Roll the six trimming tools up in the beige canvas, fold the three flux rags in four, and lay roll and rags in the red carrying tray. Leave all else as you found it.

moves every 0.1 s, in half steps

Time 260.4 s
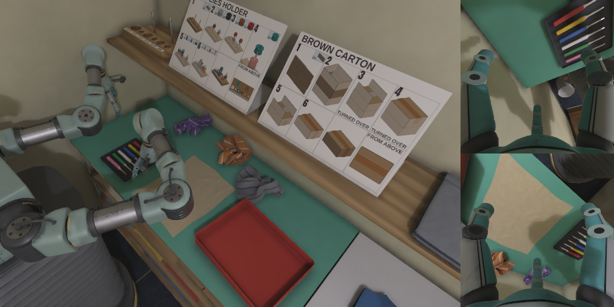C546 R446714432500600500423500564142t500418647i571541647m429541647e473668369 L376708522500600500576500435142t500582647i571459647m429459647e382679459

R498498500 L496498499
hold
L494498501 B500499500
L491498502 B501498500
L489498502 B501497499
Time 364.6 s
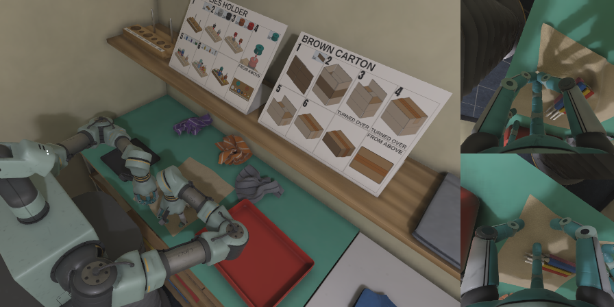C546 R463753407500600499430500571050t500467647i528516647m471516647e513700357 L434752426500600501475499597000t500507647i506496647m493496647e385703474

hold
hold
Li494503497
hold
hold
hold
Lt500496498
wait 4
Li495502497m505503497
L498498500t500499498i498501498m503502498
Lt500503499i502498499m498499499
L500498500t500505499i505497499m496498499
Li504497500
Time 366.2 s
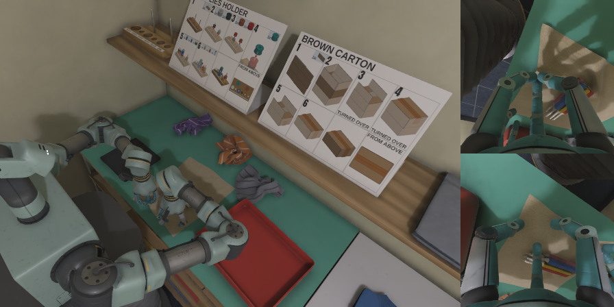C546 R463753407500600499430500571050t500467647i528516647m471516647e513700358 L434752426500600501475499597003t500510646i508495646m492496646e385703474

hold
Lt500503500i503498500m496498500
L498496500
Lt500504500i504498500m496497500
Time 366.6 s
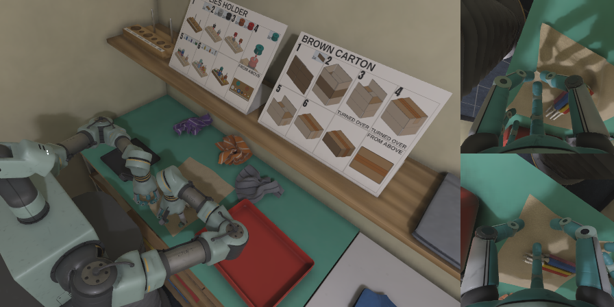C546 R463753407500600499430500571050t500467647i528516647m471516647e513700358 L434752426500600501475499597012t500514646i512493646m488493646e385703474

L500496502
hold
L500498500
Lt500503500i503499500m497498500
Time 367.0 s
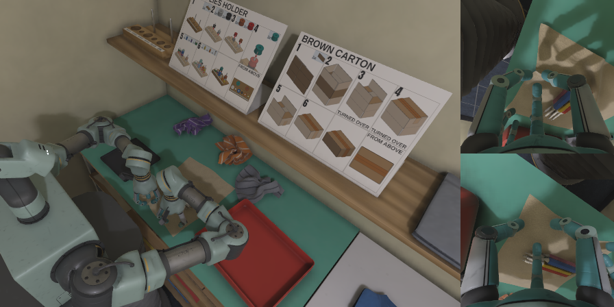C546 R463753407500600499430500571050t500467647i528516647m471516647e513700358 L434752427500600501475499597018t500517646i515491647m485491646e385703474

L498498500
hold
hold
Lt500503500i503498500m497499500
L500498500
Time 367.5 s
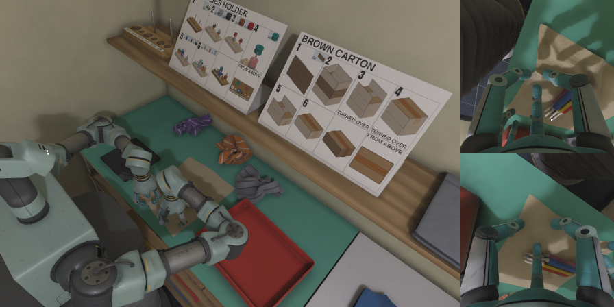C546 R463753407500600499430500571050t500467647i528516647m471516647e513700358 L434752427500600501475499597025t500520646i518490646m482489646e384703474

hold
hold
Lt500503500i503498500m497498500
hold
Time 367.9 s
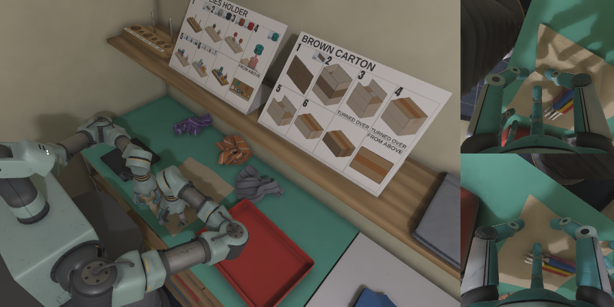C546 R463753407500600499430500571050t500467647i528516647m471516647e513700358 L434752427500600501475499597032t500524646i521488646m479488646e384703474

L500498500i502499500
hold
Lt500503500i502499500m498498500
hold
Li502499500
hold
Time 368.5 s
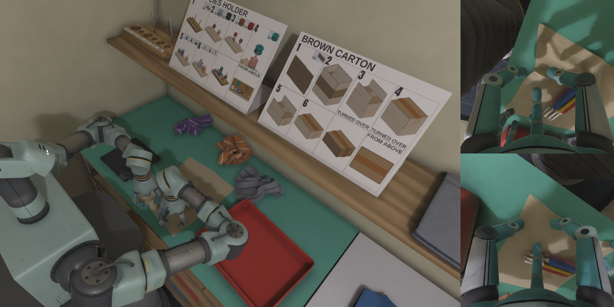C546 R463753407500600499430500571050t500467647i528516647m471516647e513700358 L435752427500600501475499597040t500528646i524486647m476486646e384703474

Lt500503500i503498500m497499500
L498498500
hold
hold
Lt500503500i503498500m497498500
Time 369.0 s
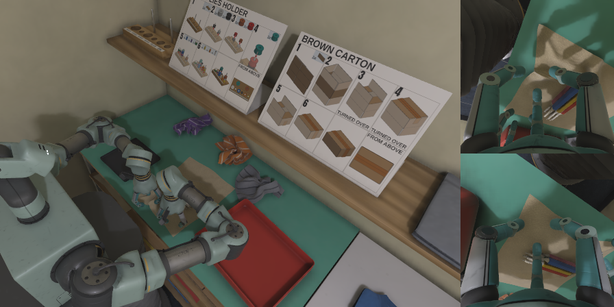C546 R463753407500600499430500571050t500467647i528516647m471516647e513700358 L434752427500600501475499597046t500531646i527484647m473485646e384703474

hold
L500498500i502499500
hold
Lt500503500i503499500m497499500
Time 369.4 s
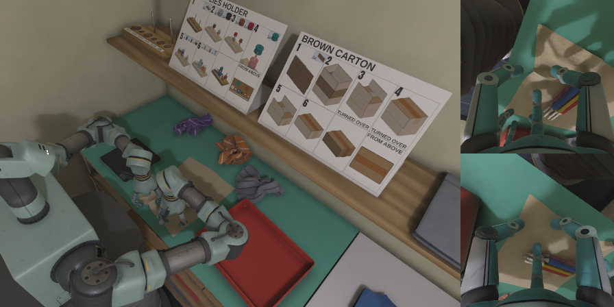C546 R463753407500600499430500571050t500467647i528516647m471516647e513700358 L434752428500600501475499597051t500534646i529483647m471483646e384703474

hold
Li502499500m498499500
hold
Lt500503500i503498500m498498500
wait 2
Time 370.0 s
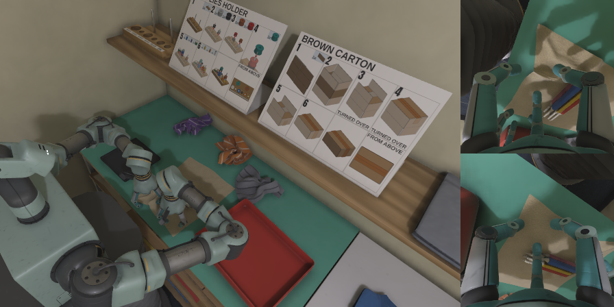C546 R463753407500600499430500571050t500467647i528516647m471516647e513700358 L435752428500600501475499597060t500538646i533481647m467481646e384703474

hold
Lt500503500i502498500m497498500
hold
Li502499500
Lm499500500
Lt500503500i503499500m497499500
hold
L500498500
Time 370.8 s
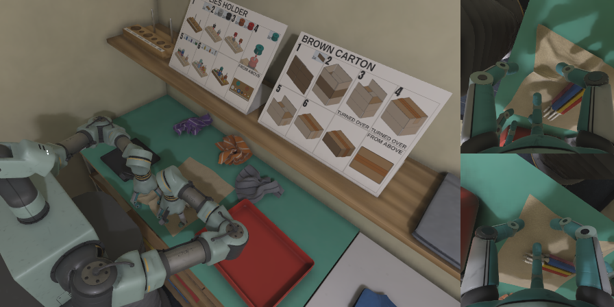C546 R463753407500600499430500571050t500467647i528516647m471516647e513700358 L435752428500600501475499597071t500544646i538478647m462478646e384703474

Li501499500
Lt500503500i502498500m498499500
L498500498
L498502498t500503500i503499500m497498500
L498506498
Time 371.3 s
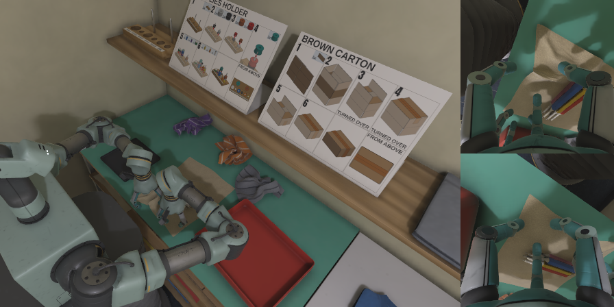C546 R463753407500600499430500571050t500467647i528516647m471516647e513700358 L435752428500600501475499597076t500547646i540477647m460477646e384703474

L498510498i502499500
L498510498
L498510498
hold
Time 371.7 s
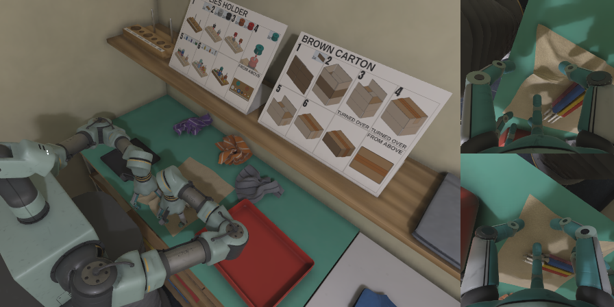C546 R463753407500600499430500571050t500467647i528516647m471516647e513700358 L434754428500600501475499597079t500547646i542476647m459476646e383704474

hold
L500498500
hold
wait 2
L498502498
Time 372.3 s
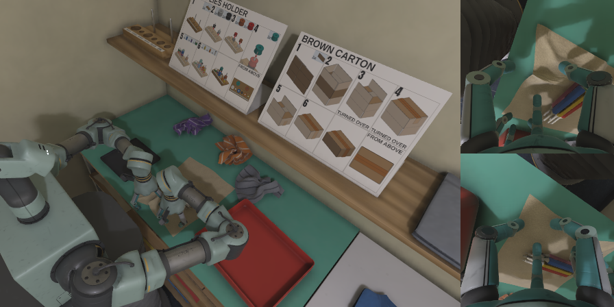C546 R463753407500600499430500571050t500467647i528516647m471516647e513700358 L435755428500600501475499597079t500547646i542476647m459476646e383705474

L498506498
L498508498
L498510498
L498510498
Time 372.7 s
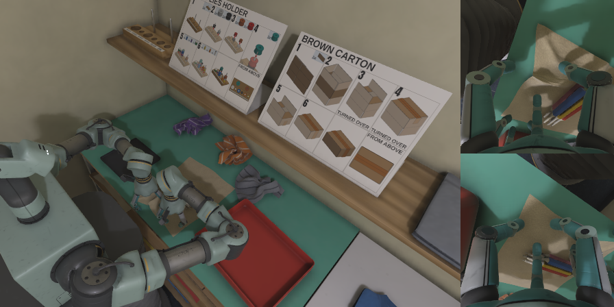C546 R463753407500600499430500571050t500467647i528516647m471516647e513700358 L435756428500600501475499597079t500547646i542476647m459476646e383706474

L498510498
hold
hold
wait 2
L500502498
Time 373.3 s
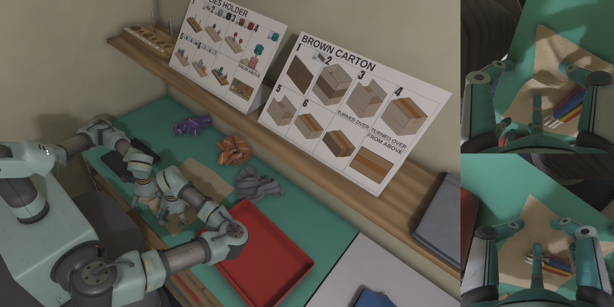C546 R463753407500600499430500571050t500467647i528516647m471516647e513700358 L434758428500600501475499597079t500547646i542476647m459476646e383707474

L500506498
L500508498
L500508498
hold
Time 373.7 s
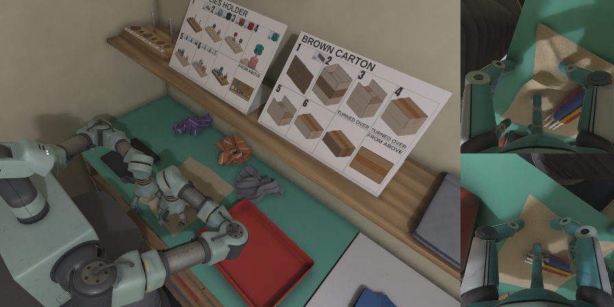C546 R463753407500600500430500571050t500467647i528516647m471516647e513700358 L435758428500600501475500597079t500547646i542476646m459476646e383707473

L498506500
Lt500498500i496502500m503502500
Lt500494500i492504500m508504500
Lt500490499i487507499m512507499
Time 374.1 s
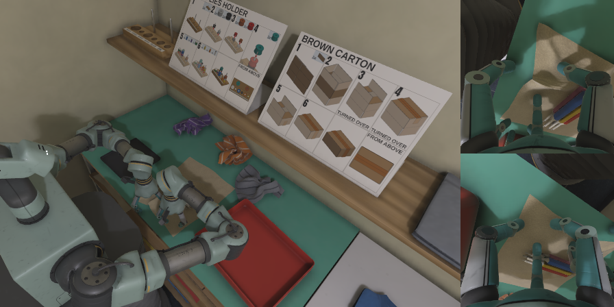C546 R463753407500600500430500571050t500467647i528516647m471516647e513700358 L435759428500600500475500597075t500544646i542477646m460478646e382707473

hold
Lt500494500m511506499
Lm507504499
Li496502500m505503500
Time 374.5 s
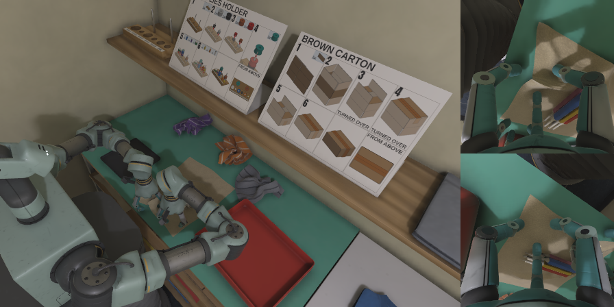C546 R463753407500600500430500571050t500467647i528516647m471516647e513700357 L435759428501600500475500597057t500537646i531482645m468481645e382707473

Lt500502500i501499500m501500500
Lt500506501i505497501m495497501
Lt500507501i506497501m494497501
Lt500508501i507496502m493496502
Lt500508501i508496502m492496502
Lt500507501i509495502m492495502
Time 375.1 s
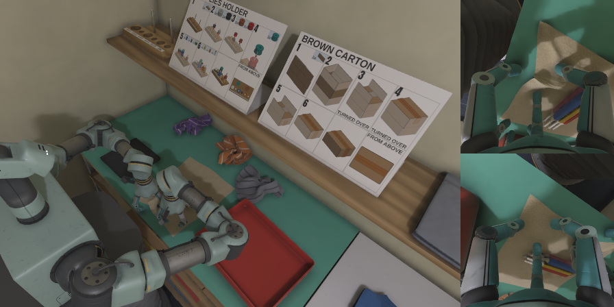C546 R463753407500600500430500571050t500467647i528516647m471516647e513700358 L435759428501600501475499597063t500542646i533481646m467481646e382707473

Li509495501m491495501
Lt500503500i510495501m490495501
Li510495502m490495501
Lt500499500i500501501m501501501
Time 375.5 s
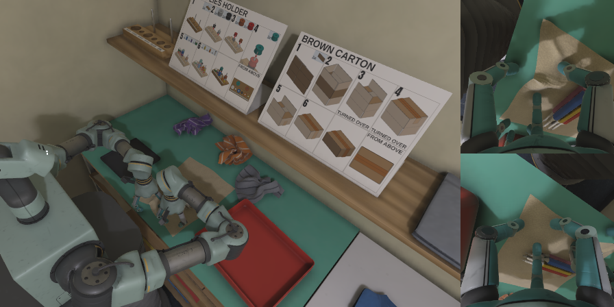C546 R463753407500600500430500571050t500467647i528516647m471516647e513700358 L435759428501600501475500597071t500546647i536479646m463478646e382707473

Lt500492499i492505499m509505499
Lt500486497i484509496m517510496
Lt500484496i479512494m522513493
Li486508496m517510495
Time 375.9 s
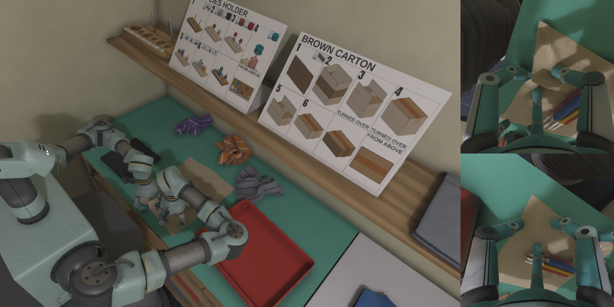C546 R464753407499600499430500571050t500467647i528516647m471516647e513700358 L435759428501600501475499597036t500533644i520488642m480488642e382708473

Lt500493500i495503500m506504500
R498498498502500498500 Lt500511503i517490505m483490505
Lt500514504i518490505m482489505
R500498498 Lt500515503
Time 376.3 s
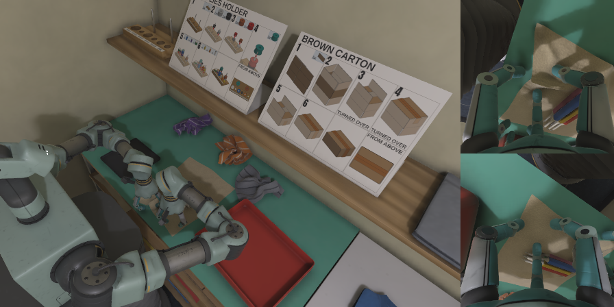C546 R463753407500600500430500571050t500467647i528516647m471516647e513700357 L435759428501600501475499597053t500537646i528484645m471483645e383707473

Lt500512502i511494502m490494502
Lt500510502i509495502m492495502
L498498500500500500500i509495502m492495502
Lm492495501
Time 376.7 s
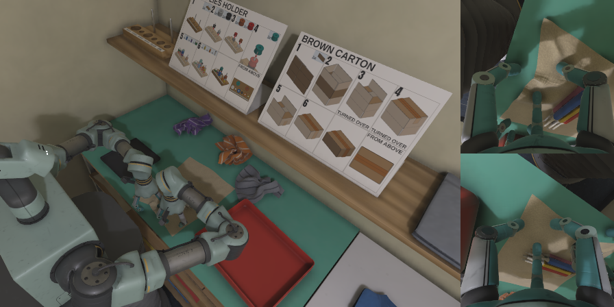C546 R464753407500600500430500571050t500467647i528516647m471516647e513700357 L435758428501600501475499597067t500545648i534480646m465480647e383707473

Li507496501m493496501
Lt500501500
Lt500499500
L498502498t500498499m498499500
L498506498t500497499
L498510498t500496499i503498501m499500500
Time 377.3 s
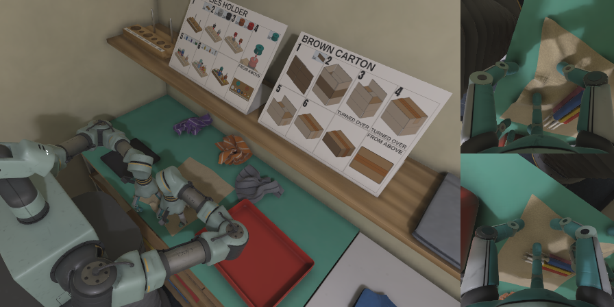C546 R463753407500600500430500571050t500467647i528516647m471516647e513700357 L435758428501600501475499597070t500544647i537479646m463478647e382707473

Lt500496499
L498510498i502499502
Lm500500501
Li501499501
Lm501500501
Li500498501
Lm501500501
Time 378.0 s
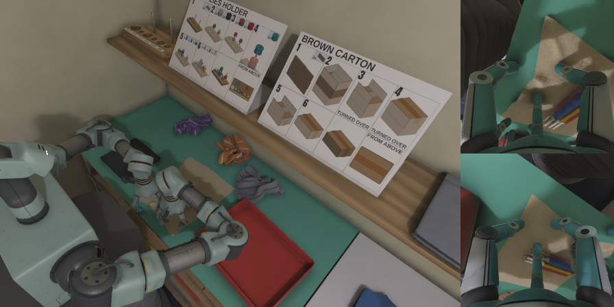C546 R463753407500600500430500571050t500467647i528516647m471516647e513700357 L435758428501600500475500597068t500541646i537480647m463479647e382707473

Li499498502
Li498498502m502500501
hold
Li498498501m502501500
Li497499501m503501500
hold
Li496498501
Lm504501500
hold
Li495499500
Lm505501499
Li494499500
hold
Lm505501500
Li494499501m505501500
Li493499500
Lm506501500
hold
Li492499500
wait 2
Li491499500
Lm507501499
hold
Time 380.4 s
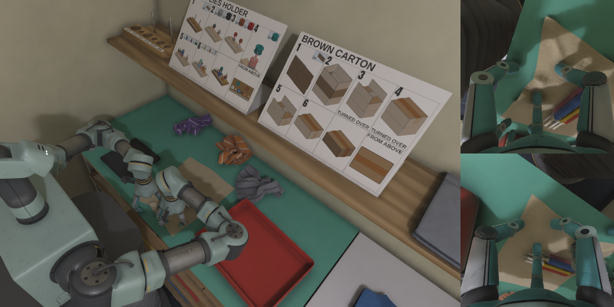C546 R463753407500600500430500571050t500467647i528516647m471516647e513700357 L435758428500600500475500597065t500541646i536480646m465480646e382707473

Li490499500
Lm505501500
hold
Lm503501501
hold
Lm502500500
Li490499500m501500500
hold
hold
Lm500500501
hold
hold
Lm499500501
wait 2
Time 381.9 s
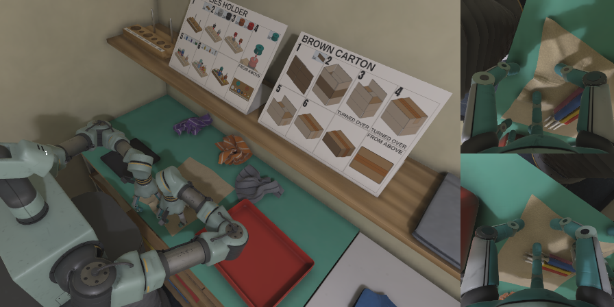C546 R463753407500600500430500571050t500467647i528516647m471516647e513700357 L434758428500600500475500597064t500541646i535479647m466480646e382707473

Lm498499500
hold
hold
Lm498499501
hold
Lm497499501
Li492500499
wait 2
Lm496499502
hold
Li495500500
Lm494498502
Li497501501
Li499501501m493498502
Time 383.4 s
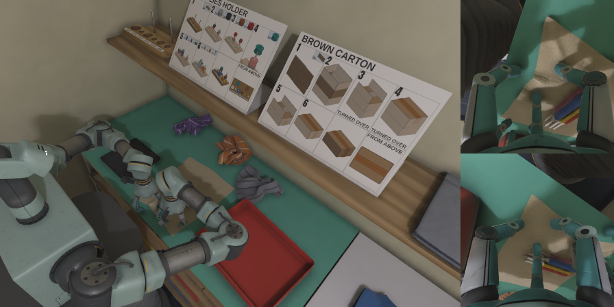C546 R463753407500600500430500571050t500467647i528516647m471516647e513700357 L435759428501600500475500597061t500541646i531479646m467480646e382707473

hold
Li501501501m492498502
hold
Li502501501
Li503501501m491497501
Li504501501m490497501
Li505502501
Lm489497502
Li506502502
Li507502502m489497502
hold
Li508502502m489497502
Li509502502
Lm489496502
Li510502502m489496502
Lm489496501
Li511502501
Lm489496501
Li511502501
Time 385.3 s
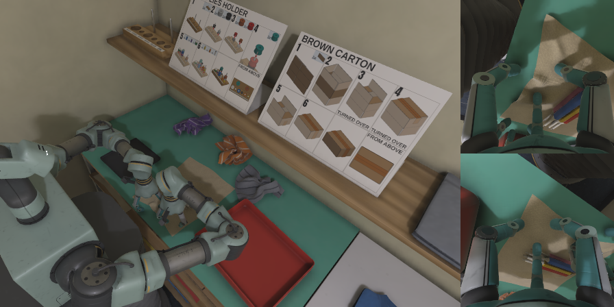C546 R464753407500600500430500571050t500467647i528516647m471516647e513700357 L435758428501600500475500597065t500541646i534480646m464479647e382707473

hold
Lm491497501
hold
Li507501502m492497502
Lm493498501
Li505500502
Lm494498501
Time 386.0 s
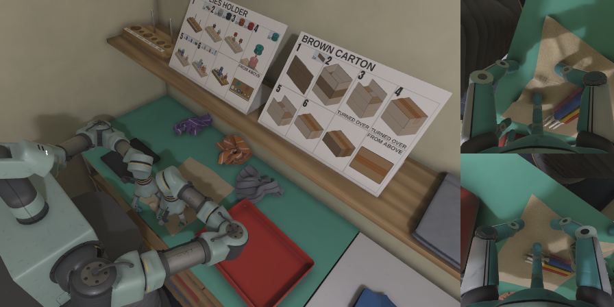C546 R463753407500600500430500571050t500467647i528516647m471516647e513700357 L435758428501600500475500597069t500541646i539481647m462479647e382707473

Li502500501
Li501499501m495498501
hold
Li500499501m496498501
Li499499501
Li498499501m497499501
Li497498501
Lm498499501
Li496498501
Li495498501m499499501
Li494498501
Lm500500501
Lt500496500i493499500m503501500
Li494501500m505502500
Lt500496501
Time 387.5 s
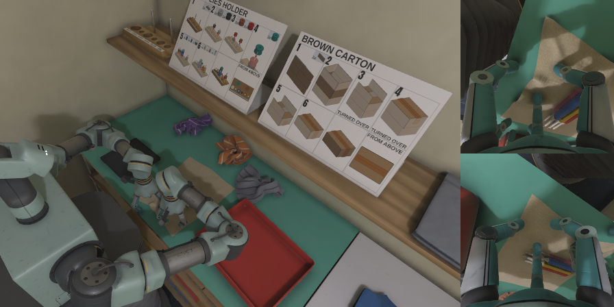C546 R463753407500600500430500571050t500467647i528516647m471516647e513700357 L435758428501600500475500597067t500538646i539480647m462479647e382707473

Lt500497501
Lt500498500m505502500
hold
Li498498500
Lt500492498i489503498m510505498
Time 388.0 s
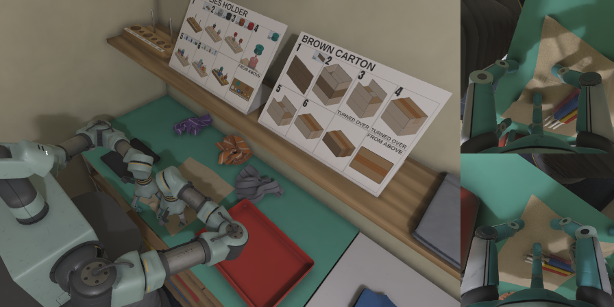C546 R464753407500600500430500571050t500467647i528516647m471516647e513700357 L435758428501600500475500597064t500535646i540481647m463479647e382707473

Lt500485495i479509494m520511494
Lt500480493i470513491m527515490
Lt500485494i477511492m524514491
Lt500514505i509495505m492495505
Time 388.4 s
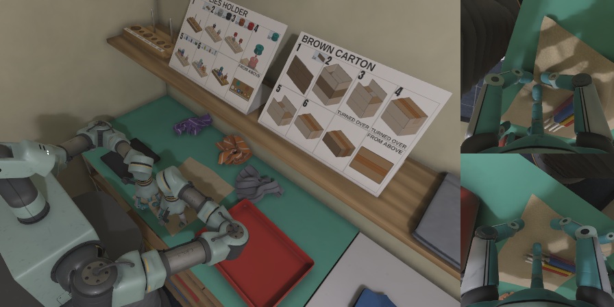C546 R464753407500600500430500571050t500467647i528516647m471516647e513700357 L435760428501600501475499597013t500515640i513492639m487493639e382708473

Lt500521507m484491508
Lt500523507m485491506
Lt500518504i512493504m487492504
Lt500514503i511493503m488493503
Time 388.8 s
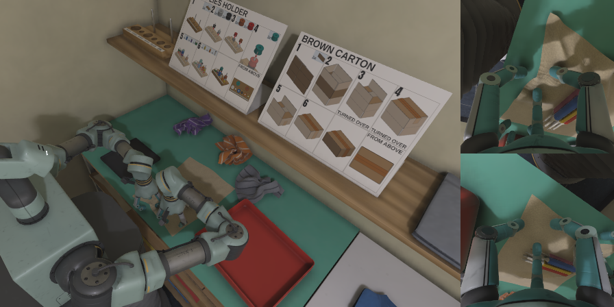C546 R464753407500600501430500571050t500467647i528516647m471516647e513700357 L435759428501600501475499597043t500532646i525486645m475486645e383707473

Lt500513503i511493503m489493503
Li511493503m489493503
Lt500511503i509493503m490494503
Li509494503m490494503
